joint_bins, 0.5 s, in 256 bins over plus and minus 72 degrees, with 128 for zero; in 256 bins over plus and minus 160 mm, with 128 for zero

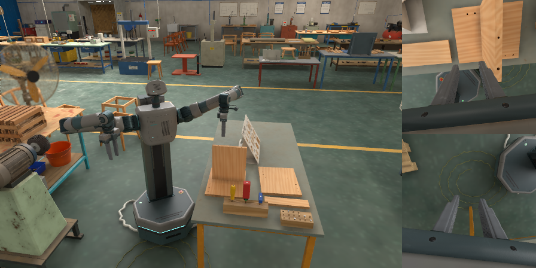R joints 129 66 -101 114 -65 105 10, 464 -388 351, 1 2 -100, -64 77 1, 42. L joints 143 61 -119 113 -61 97 108, 468 371 358, 0 0 -100, 87 -50 0, 42. Torso joints 626. Base. Camera 2054 -451 1220, -83 34 -44, 38 92 -1

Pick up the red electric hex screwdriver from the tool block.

128 128 128 129 128 128 128 83 129 128 128 129 128 128 128 83 128 202 147 147
